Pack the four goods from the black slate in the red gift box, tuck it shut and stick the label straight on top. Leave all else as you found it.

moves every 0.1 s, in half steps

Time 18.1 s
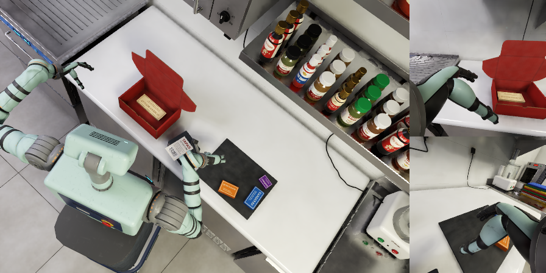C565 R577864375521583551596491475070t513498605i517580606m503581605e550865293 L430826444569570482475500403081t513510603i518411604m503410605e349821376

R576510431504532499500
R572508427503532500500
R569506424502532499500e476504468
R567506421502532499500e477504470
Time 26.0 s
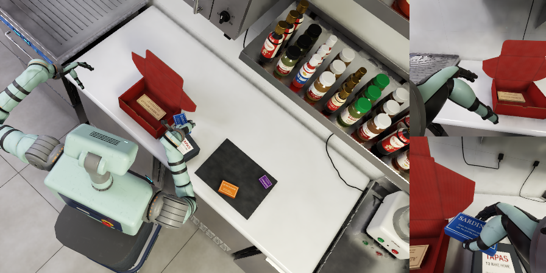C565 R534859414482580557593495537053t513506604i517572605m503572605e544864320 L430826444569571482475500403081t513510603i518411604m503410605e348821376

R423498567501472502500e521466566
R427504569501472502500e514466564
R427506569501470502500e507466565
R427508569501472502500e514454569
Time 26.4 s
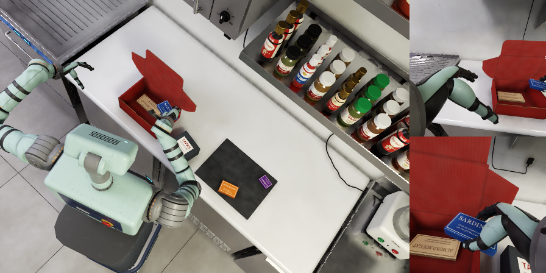C565 R516860430470580552583494556053t513506604i517572605m503572605e547856335 L430826444569571482475500403081t513510603i518411604m503410605e348821376

R430510569501472502500e508450569
R436508564501474502500e493454560
R443506556501478502500e483462551
R454504544500482503500
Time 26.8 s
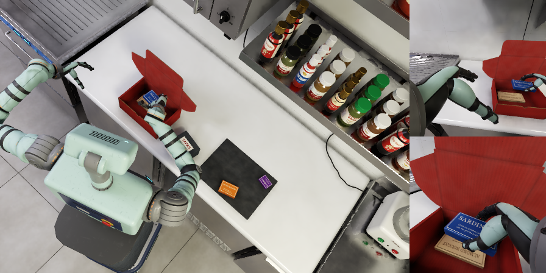C565 R501863445461580545571494570053t513506604i517572605m503572605e545846349 L430826444569571482475500403081t513510603i518411604m503410605e348821376

R467502533501486502500
R480498520501490502500
hold
R502496499
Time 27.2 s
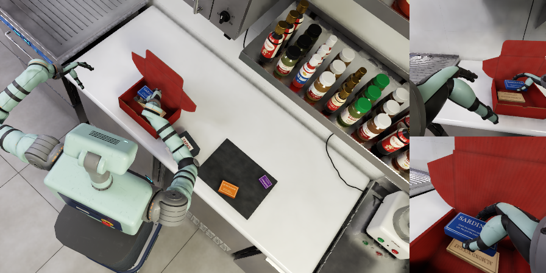C565 R496864450457580542565495576053t513506604i517572605m503572605e543843353 L430826444569570482475500403081t513510603i518411604m503410605e348821376

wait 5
R502496496
hold
hold
R500510506
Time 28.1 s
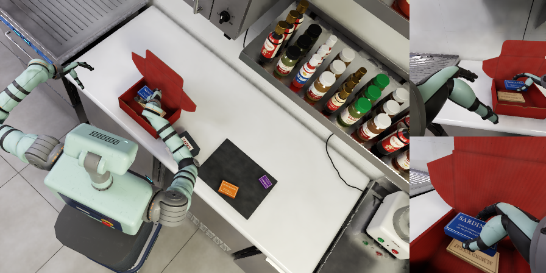C565 R496864450457580542565495576053t513506604i517572605m503572605e543843353 L430826444569570482475500403081t513510603i518411604m503410605e348821376

R500528516
R499540517
R500548513
R501550504e491502502
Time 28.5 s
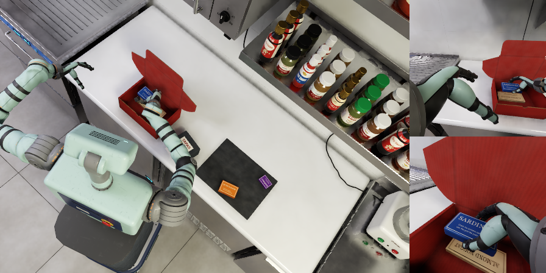C565 R496873454457580542565495576053t513506604i517572605m503572605e540843354 L430826444569570482475500403081t513510603i518411604m503410605e348821376

R502548499e493502501
R502542496
R500534497
R500530497
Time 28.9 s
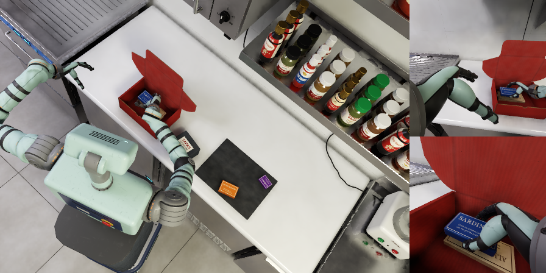C565 R495884454457580542565495575053t513506604i517572605m503572605e538844354 L430826444569571482475500403081t513510603i518411604m503410605e348821376

R500524497
R500516497
R502510496
R502504496
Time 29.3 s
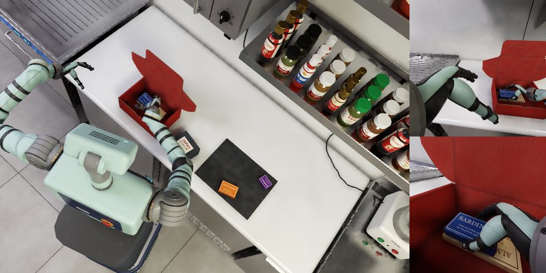C565 R495889454457580542565495576053t513506604i517572605m503572605e537845353 L430826444569570482475500403081t513510603i518411604m503410605e348821376

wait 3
Rt501509500i500495500m500496500
Rt501500500i500499500m500499500
Rt500499500i500501500m500501500
Rt500499500i500502500m500502500
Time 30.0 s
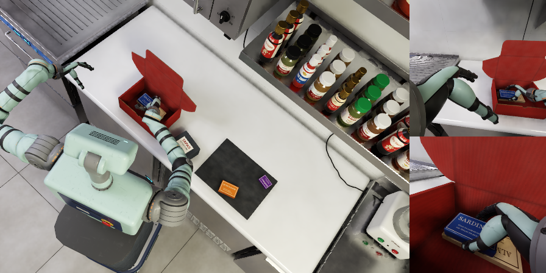C565 R495889454457580542565495575056t513504604i517573605m503573605e537845353 L430826444569570482475500403081t513510603i518411604m503410605e348821376

Rt500499500i500503500m500503500
Rt500498500i500503500m500503500
Rt500493500i500507500m500507500
Rt500494500
Rt500496500i500504500
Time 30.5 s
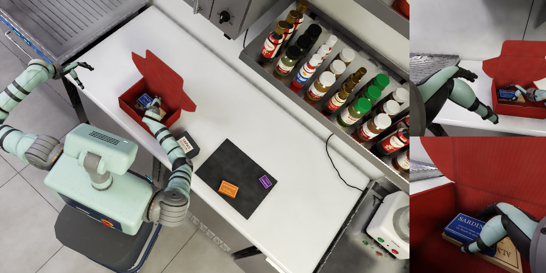C565 R495889454457580542565495575068t513498604i518580605m503579605e537845353 L430826444569570482475500403081t513510603i518411604m503410605e348821376

hold
hold
hold
R500488497
R500470497
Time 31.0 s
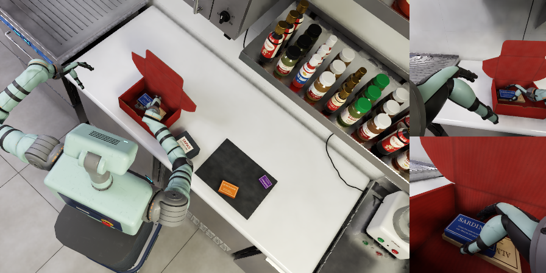C565 R495887454457580542566495575070t513497604i518581605m503581605e537845353 L430826444569570482475500403081t513510603i518411604m503410605e348821376

R504448492
R507432486e527494498
R510418478e534492497
R515408472e535494495
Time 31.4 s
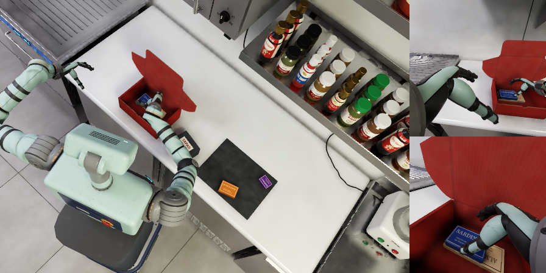C565 R497872451457580543566495575070t513497604i518581605m503581605e542844353 L430826444569570482475500403081t513510603i518411604m503410605e348821376

R528412458500498500500e541498484
R545428444501496502500e554504468
R560452434501496502500e564510452
R570476428501494502500e571512438
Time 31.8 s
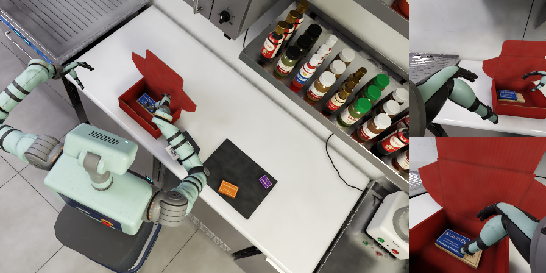C565 R508859438455579542564495577070t513497604i518581605m503581605e554845345 L430826444569570482475500403081t513510603i518411604m503410605e348821376

R576490426500494503500e575508427
R578496424501494504500e574500420
R578498424503494503500e573492416
R578500424501494502500
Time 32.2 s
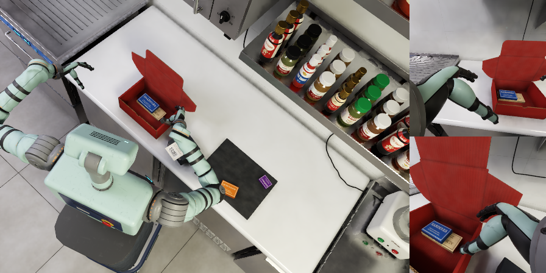C565 R525858422452577542560495580070t513497604i518581605m503581605e571846328 L430826444569570482475500403081t513510603i518411604m503410605e348821376

R575504424500492503500
R576504423500492503500
R576506423500494503500
R576508423501494504500
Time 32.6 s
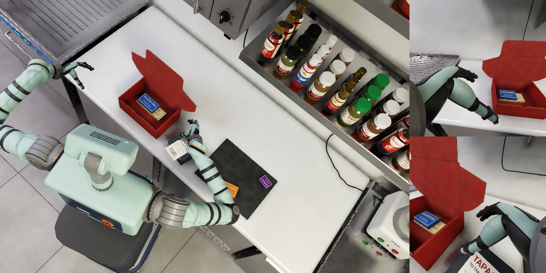C565 R541859405449576539556495582070t513497604i518581605m503581605e583840306 L430826444569570482475500403081t513510603i518411604m503410605e348821376

R575508421503494503500
R574508423501494502500
R573510426500494503500e530414412
R573510426501494504500e524404423
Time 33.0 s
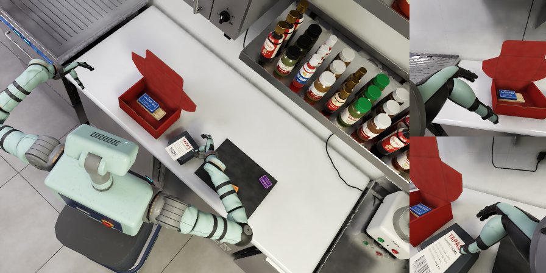C565 R558862388445575538553495585070t513497604i517581605m503581605e591824284 L430826444569570482475500403081t513510603i518411604m503410605e349821376

R572510424503494503500e519394435
R572510424501492502500e515382456
R567510428500492503500e513374484
R568508432e509376511
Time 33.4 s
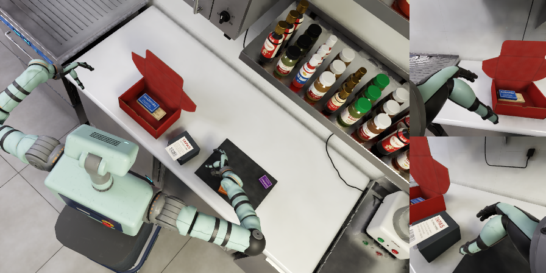C565 R573865372442573536548495587070t513497604i517581605m503581605e594799274 L430826444569571482475500403081t513510603i518411604m503410605e348821376

R571508432503496503500e503400519
R572510427503494503500
R569520424500494503500
R565528425500494503500
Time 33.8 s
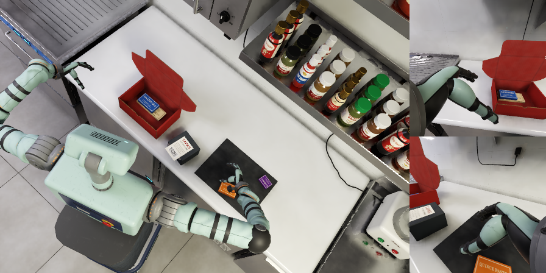C565 R590868356440572535545494589070t513497604i517581605m503581605e594784275 L430826444569571482475500403081t513510603i518411604m503410605e348821376

R560534431501494504500
R552536444501494504500
R542534454
R531528469500498500500
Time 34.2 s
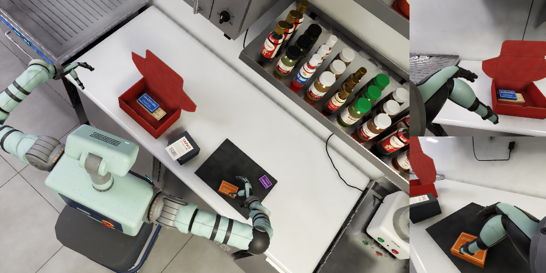C565 R601876344437570533542495591070t513497604i517581605m503581605e595788275 L430826444569571482475500403081t513510603i518411604m503410605e348821376

R519520479500498500500
hold
R500498497
hold
hold
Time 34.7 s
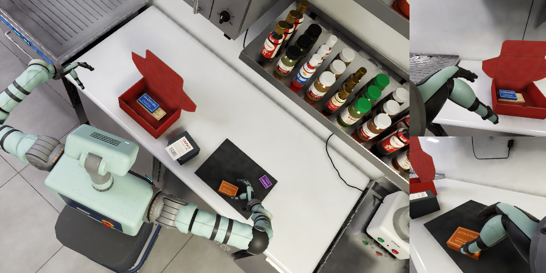C565 R602878342437570533541495591070t513497604i517581605m503581605e595791275 L430826444569571482475500403081t513510603i518411604m503410605e348821376

hold
hold
R498496501
R497496503
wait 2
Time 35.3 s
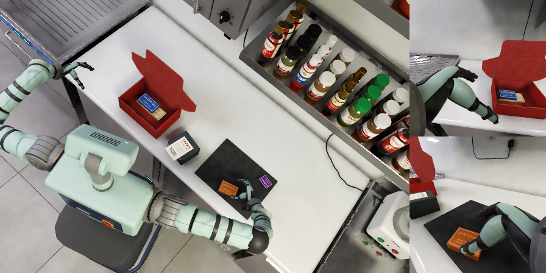C565 R602878343437570533541495591070t513497604i517581605m503581605e595791275 L430826444569571482475500403081t513510603i518411604m503410605e348821376

R490512503t500499500i500501500m500501500
R480528507
R478536508
R482538507
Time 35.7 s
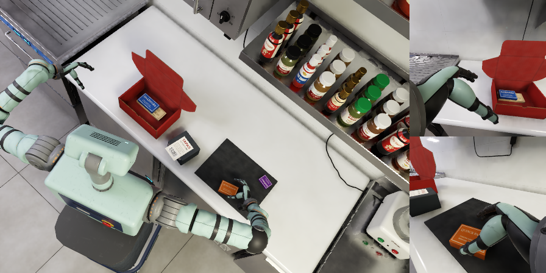C565 R599884344437570533541495591072t513497604i518582605m503581605e595795276 L430826444569571482475500403081t513510603i518411604m503410605e348821376

R488534505
R491528502
R493522501
R496514501
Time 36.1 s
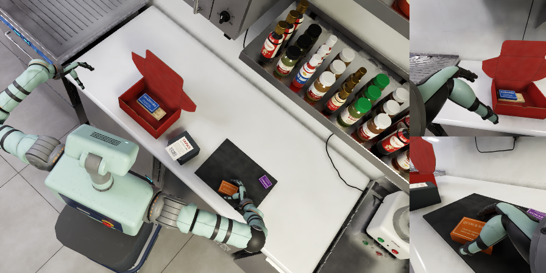C565 R597891345437570533541495591072t513496604i518582605m503581605e595802277 L430826444569571482475500403081t513510603i518411604m503410605e348821376

R499506498
R499500498
hold
hold
Rt500506500i500494500m500494500
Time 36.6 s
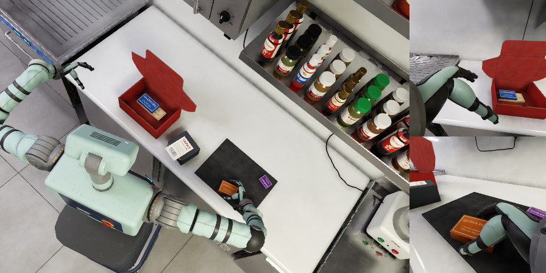C565 R597892345437570533541495591072t513496604i518582605m503581605e595803277 L430826444569571482475500403081t513510603i518411604m503410605e348821376

Rt500512500i500488500m500489500
Rt500512500i500488500m500488500
Rt500511500i500488500m500488500
Rt500501500i501500500m500501500
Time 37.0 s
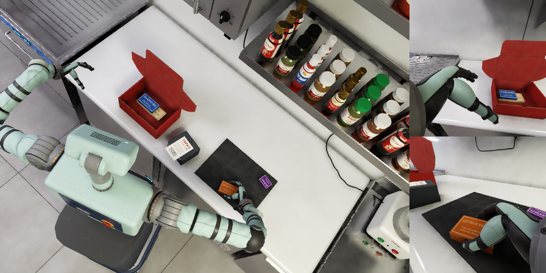C565 R597892345437570533541495591052t513506605i518571605m503571605e595803277 L430826444569571482475500403081t513510603i518411604m503410605e348821376

Rt500507500i500497500m500501500
Rt501514499i500494500m500499499
Rt501516499i499491500m500496499
Rt501517498i500488499m500493499
Ri500487499
Rt501517498
hold
R497488500
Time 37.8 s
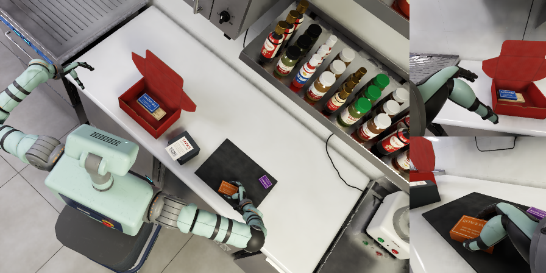C565 R597892345437570533541495591051t513507604i518571605m503571605e595803277 L430826444569571482475500403081t513510603i518411604m503410605e348821376

R495470504
R492450506
R489434509
R483422517
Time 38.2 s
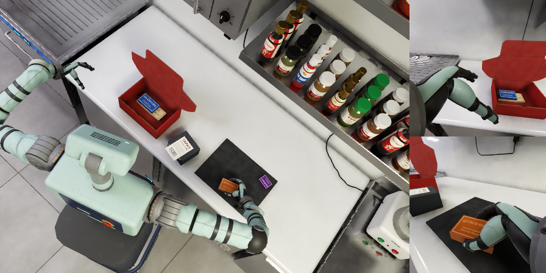C565 R595883347437571533542495591051t513507604i518571605m503571605e595794276 L430826444568571482475500403081t513510603i518411604m503410605e348821376

R470416530
R456426544501502502500
R444442558501504502500
R437460565500506500500
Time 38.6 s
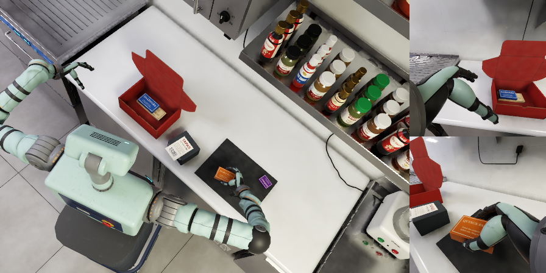C565 R586868357438571534543495590051t513507604i518571605m503571605e594784275 L430826444569571482475500403081t513510603i518411604m503410605e348821376

R433476569500506500500
R431484571503506500500
R432488568501504502500
R435488562500504500500
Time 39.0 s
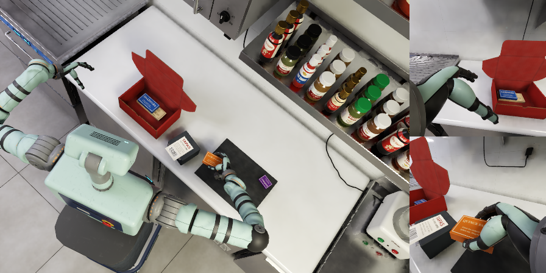C565 R571864373439570536547495588051t513507604i518571605m503571605e595794276 L430826444569571482475500403081t513510603i518411604m503410605e348821376

R436486564500506500500e481644493
R437486565502508499500e475632521
R434486571502508499500
R431486573503508500500
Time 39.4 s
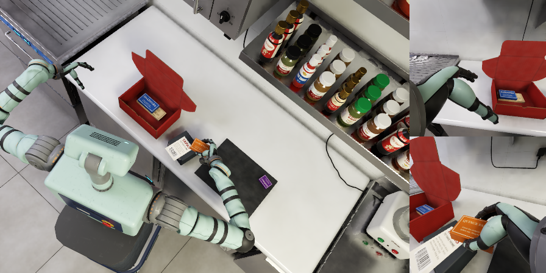C565 R557862388441571539551495586051t513507604i518571605m503571605e591823280 L430826444569571482475500403081t513510603i518411604m503410605e349821376

R430486575503508500500
R430486572502506499500
R430488572500506500500
R429488570500506500500
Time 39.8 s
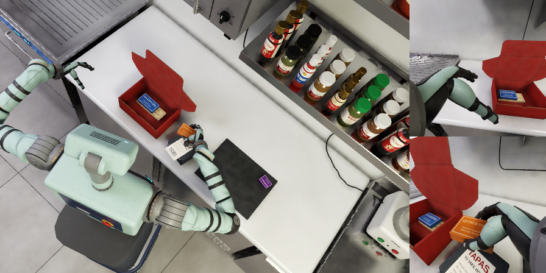C565 R541860405442570542555495583051t513507604i518571605m503571605e582841299 L430826444569571482475500403081t513510603i518411604m503410605e349821376

R427490569502506499500
R427494569502508499500
R426500567500508500500e438532588
R426504567500506500500
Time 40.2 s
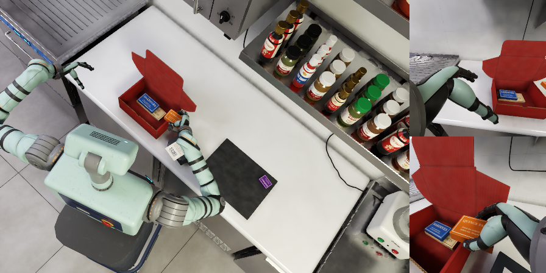C565 R525859421445570545559495581051t513507604i518571605m503571605e569851319 L430826444569571482475500403081t513510603i518411604m503410605e348821376

R427506566502506499500
R426508564502506499500
R425510563500506500500e429502568
R429510559500506500500e437490565
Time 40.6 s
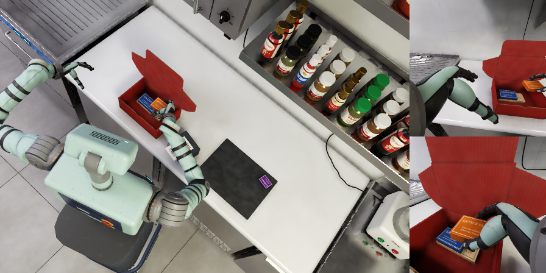C565 R508861437447571547562495578051t513507604i518571605m503571605e554853336 L430826444569571482475500403081t513510603i518411604m503410605e348821376

R436510551e456478560
R449508542502504499500e473470554
R465504532e477476541
R475502521501502502500t503517499i499488499e477488525
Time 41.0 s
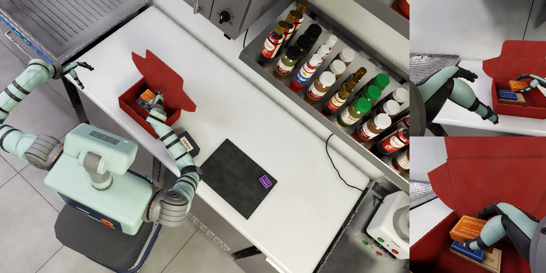C565 R496863447449571548565495576051t513507604i518571605m503571605e546848347 L430826444569571482475500403081t513510603i518411604m503410605e348821376

R488500507501502502500e486496512
hold
hold
hold
Rt500518498m501494500
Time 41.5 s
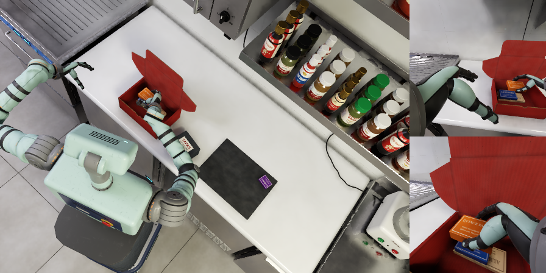C565 R495864448449570549565495575051t514507605i517571605m503571605e544848349 L430826444569571482475500403081t513510603i518411604m503410605e348821376

R505498496
hold
hold
R500512506
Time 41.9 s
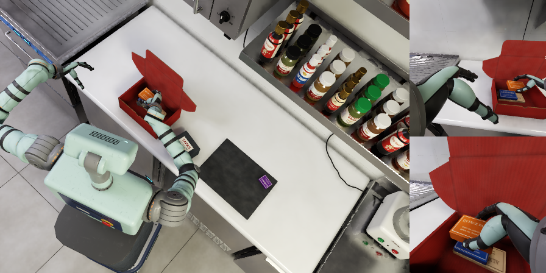C565 R495864448449570549565495576051t513507605i517571605m504571606e544848348 L430826444569570482475500403081t513510603i518411604m503410605e348821376

R500530516
R500540516
R500546513
R501544504
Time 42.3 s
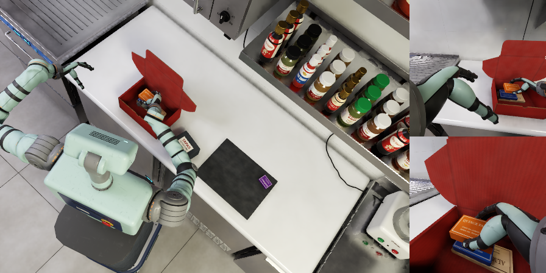C565 R495873452448570549565495576051t513507605i517571605m504571606e541848349 L430826444569570482475500403081t513510603i518411604m503410605e348821376

R502538499
R502532496e496500501
R502526496
R502520496
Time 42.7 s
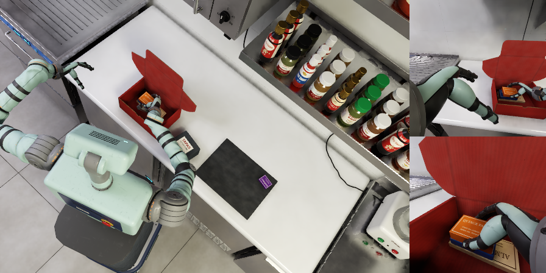C565 R495882452449570549565495576051t513507605i517571605m504571606e540849349 L430826444569571482475500403081t513510603i518411604m503410605e348821376

R500512497
R500504497
hold
hold
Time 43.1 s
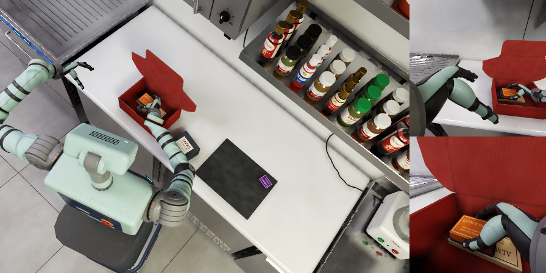C565 R495884452449570549565495576051t513507605i517571605m504571606e539849349 L430826444569570482475500403081t513510603i518411604m503410605e348821376

hold
Rt500509500i500494500m500497500
Rt499500500i500499500m500499500
Rt500499500i500501500m500501500
Rt500499500i500502500m500502500
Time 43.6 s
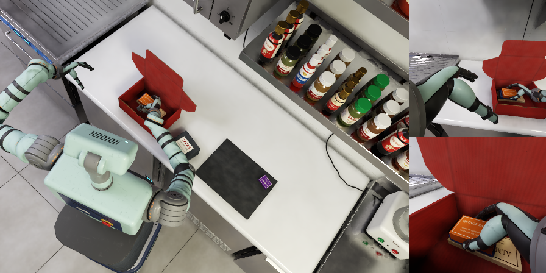C565 R495884452449570549565495575053t512505605i518571605m503571606e539849349 L430826444569570482475500403081t513510603i518411604m503410605e348821376

Rt501499500i500503500m500503500
Rt501498500i500503500m500503500
Rt500494500i500506500m500507500
hold
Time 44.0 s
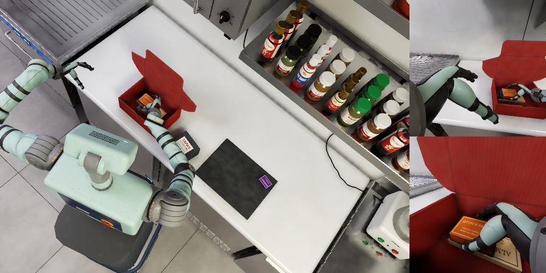C565 R495884452449570549565495575063t513501605i518577606m503577606e539849349 L430826444569570482475500403081t513510603i518411604m503410605e348821376

Ri500504500m500504499
hold
hold
hold
R500488497
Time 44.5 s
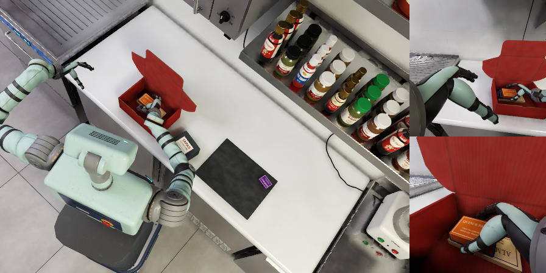C565 R495883452449570549565495575068t513499605i518579606m503579605e539849349 L430826444569570482475500403081t513510603i518411604m503410605e348821376

R502470496
R504450492
R507432484
R518422472e533496493
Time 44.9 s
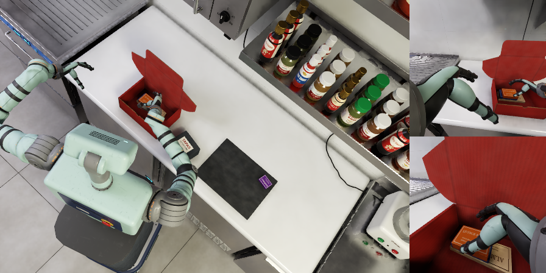C565 R496872450449570549565495575068t513499605i518579606m503579605e542849348 L430826444569570482475500403081t513510603i518411604m503410605e348821376

R526418460499500498500e541496487
R542428447499502498500e543502474
R558452436497502497500e551510458
R571474430497504497500e554512447
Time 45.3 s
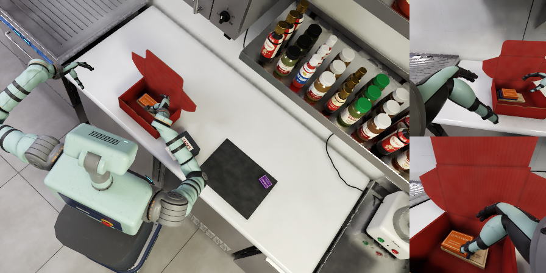C565 R506859438451572549567495574068t513499605i518579606m503579605e552850341 L430826444569570482475500403081t513510603i518411604m503410605e348821376

R577488427495504497500e558510438
R579494429495504497500e558504436
R580496430495504497500e557498431
R583498433495504497500e556490430
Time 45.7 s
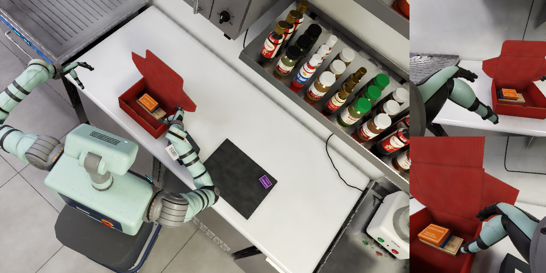C565 R524858423454575548569496572068t513499605i518579606m503580605e565851327 L430826444569570482475500403081t513510603i518411604m503410605e348821376

R584500435496504495500e556484427
R586502438496504495500e556478424
R589504441495504497500e554470424
R592504444495506497500e549464425
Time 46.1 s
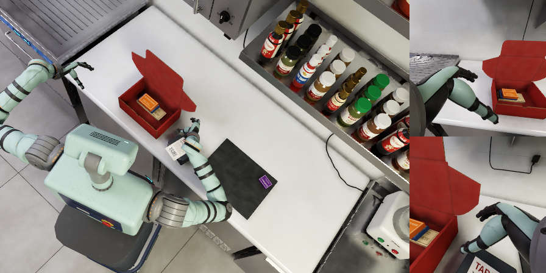C565 R543859409458578547571496570068t513499605i518579606m503580605e577846310 L430826444569570482475500403081t513510603i518411604m503410605e348821376

R593504446e545458423
R591504447497504497500e541454424
R590504448496506495500e535448429
R590504448495506497500e529444432
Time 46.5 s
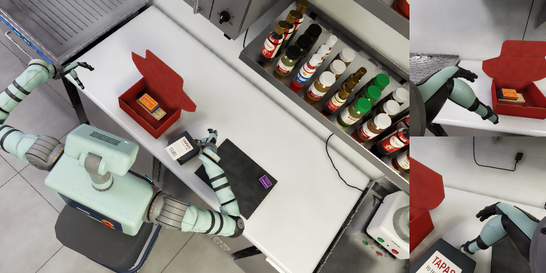C565 R564860398462580547574496567068t513499605i518579606m503580605e586836293 L430826444569570482475500403081t513510603i518411604m503410605e348821376

R590504448495504497500
R590504448496504495500
R591504447496504495500
R590504448496504495500
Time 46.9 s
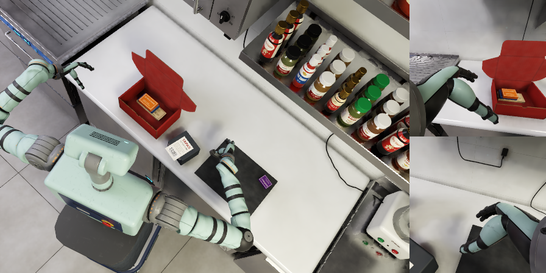C565 R584862386465582545575496566068t513499605i518579606m503580605e591822279 L430826444569570482475500403081t513510603i518411604m503410605e348821376

R590504448496504495500
R590506448495506497500
R590506448495506497500
R590504448496504495500
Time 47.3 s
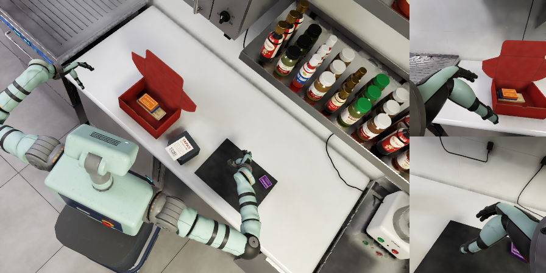C565 R605864375469585543578496563068t513499605i518579606m503580605e592808271 L430826444569571482475500403081t513510603i518411604m503410605e348821376

R588506450496504495500
R588508450495504497500
R588512450495504497500
R588516450496506495500
